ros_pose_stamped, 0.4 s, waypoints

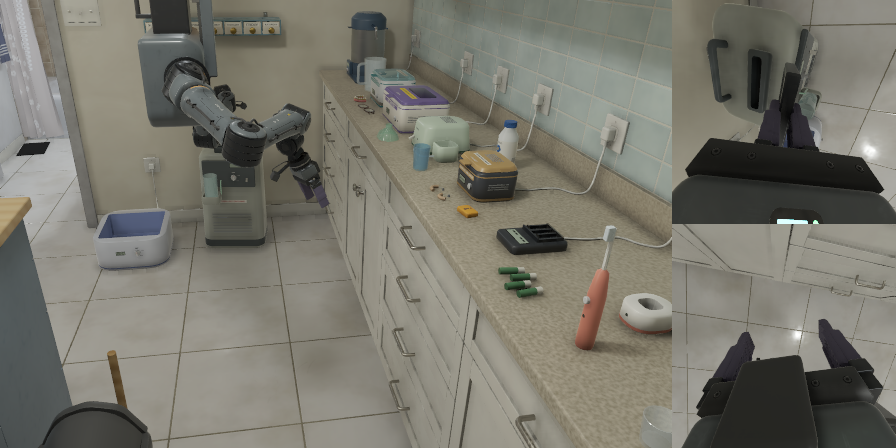R 408 -271 732, 38 1 -93, 32 -94 12, 94. L 127 747 659, 5 32 -94, -15 -93 -33, 16. Base. Camera 184 -1858 1435, 16 88 -44, 99 -17 1
right_pose: {position: {x: 0.4075, y: -0.2710, z: 0.7323}, orientation: {x: 0.966, y: 0.172, z: 0.191, w: 0.031}}
right_gripper: {position: 0.0938}
left_pose: {position: {x: 0.1274, y: 0.7466, z: 0.6591}, orientation: {x: -0.983, y: 0.078, z: -0.015, w: 0.165}}
left_gripper: {position: 0.0157}
base: {forward: 0.0000, left: 0.0000, turn_left: 0.000}

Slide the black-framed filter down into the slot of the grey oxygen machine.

right_pose: {position: {x: 0.4075, y: -0.2710, z: 0.7322}, orientation: {x: 0.966, y: 0.172, z: 0.191, w: 0.031}}
right_gripper: {position: 0.0940}
left_pose: {position: {x: 0.1304, y: 0.8435, z: 0.6351}, orientation: {x: -0.997, y: 0.073, z: -0.002, w: 0.016}}
left_gripper: {position: 0.0000}
base: {forward: 0.0000, left: -0.0001, turn_left: 0.000}
